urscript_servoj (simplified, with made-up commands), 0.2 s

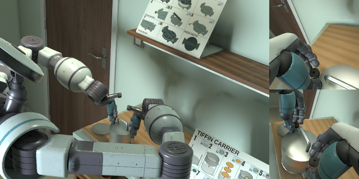R joints 115 44 -96 106 93 -45 16, 689 -14 994, -20 16 -97, 66 75 -1, 33, tips 22 31 153, 33 85 154, 9 84 154. L joints 122 44 -104 124 52 -95 138, 680 141 994, 20 -16 -97, -62 -79 0, 32, tips 21 -31 153, 34 -84 155, 9 -84 154. Torso joints 456. Base. Camera -379 -1217 2075, 58 66 -47, 77 -63 7
right: servoj([2.0110, 0.7748, -1.6781, 1.8541, 1.6273, -0.7902, 0.2739])
right: rq_move(185)
right: set_thumb([0.022, 0.031, 0.153])
right: set_index([0.033, 0.085, 0.154])
right: set_middle([0.009, 0.084, 0.154])
left: servoj([2.1218, 0.7669, -1.8223, 2.1628, 0.9054, -1.6633, 2.4133])
left: rq_move(186)
left: set_thumb([0.021, -0.031, 0.153])
left: set_index([0.034, -0.084, 0.155])
left: set_middle([0.009, -0.084, 0.154])
set_torso([0.456])
set_base([0.000, 0.000, 0.0000])

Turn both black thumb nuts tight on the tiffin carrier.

right: servoj([2.0066, 0.7706, -1.6739, 1.8452, 1.6423, -0.7944, 0.2525])
right: rq_move(207)
right: set_thumb([0.022, 0.036, 0.153])
right: set_index([0.033, 0.078, 0.154])
right: set_middle([0.009, 0.079, 0.154])
left: servoj([2.1188, 0.7650, -1.8191, 2.1609, 0.9097, -1.6673, 2.4237])
left: rq_move(203)
left: set_thumb([0.021, -0.035, 0.153])
left: set_index([0.034, -0.079, 0.155])
left: set_middle([0.009, -0.080, 0.154])
set_base([0.000, 0.000, 0.0001])
